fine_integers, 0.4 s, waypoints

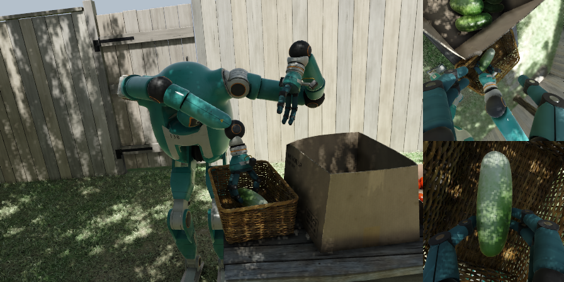R 422 268 718, 32 13 -94, 64 -76 11, 52, tips 0 -34 145, 12 36 146, -12 33 146. L 360 405 983, 46 -29 -84, 79 -29 54, 88, tips 0 53 145, 12 -52 146, -12 -52 146. Camera 1343 324 1207, -94 -16 -29, -14 98 -10
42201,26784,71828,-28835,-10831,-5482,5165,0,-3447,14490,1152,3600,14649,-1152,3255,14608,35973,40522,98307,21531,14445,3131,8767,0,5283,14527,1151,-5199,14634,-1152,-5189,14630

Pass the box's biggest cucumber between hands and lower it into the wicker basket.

42211,26780,71999,-28815,-10815,-5512,5959,0,-3890,14496,1151,4093,14659,-1151,3752,14620,35962,40524,98316,21532,14444,3132,8768,0,5294,14521,1151,-5189,14624,-1151,-5150,14632
